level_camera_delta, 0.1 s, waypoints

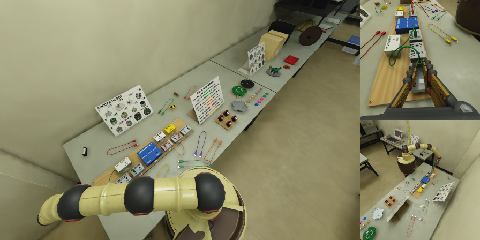R -467 1000 184, 64 59 50, 63 -2 -78, 15. Base. Camera 1083, 1 79 61, 100 -1 0

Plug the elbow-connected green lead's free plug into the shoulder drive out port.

R501508500499500502486
